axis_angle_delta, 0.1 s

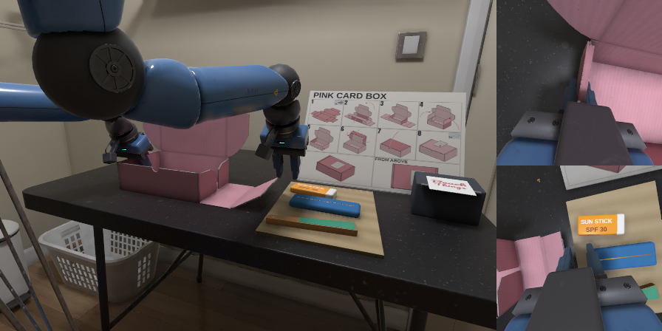R 509 -335 77, 49 0 -87, 0 -100 0, 28. L 508 91 26, 49 1 -87, 1 -100 0, 13. Base. Camera -118 -476 259, 90 35 -26, 36 -93 1

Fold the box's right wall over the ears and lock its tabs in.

right position: 0.0 0.0 0.0; rotation: -0.77 0.14 -0.62 0.2
left position: 0.0 0.0 -0.2; rotation: 0.07 -1.00 0.01 0.4; gripper: 1.0
base: 0.0 0.0 0.0
